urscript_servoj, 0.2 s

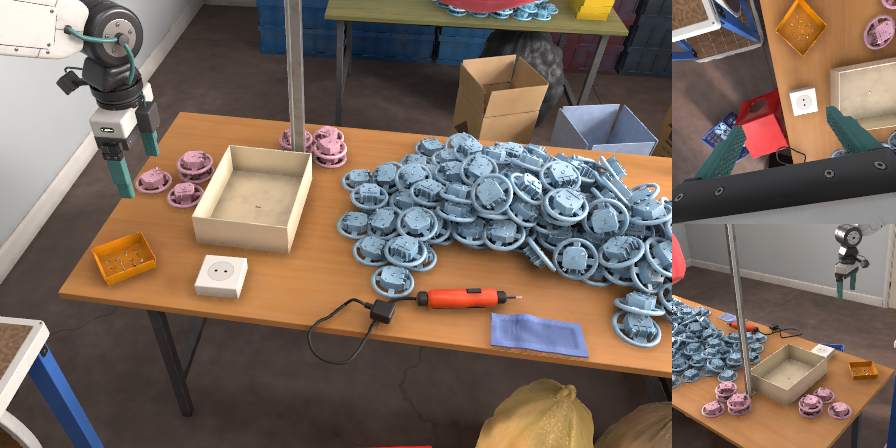R joints -56 7 108 0 65 56, 518 386 307, 0 0 -100, 0 100 0, 99. Camera 889 -287 840, -7 74 -67, 99 10 1
servoj([-0.9731, 0.1266, 1.8768, 0.0003, 1.1395, 0.9725])
rq_move(26)

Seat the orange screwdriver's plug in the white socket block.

servoj([-0.9056, 0.1909, 1.8425, 0.0002, 1.1097, 0.9137])
rq_move(44)
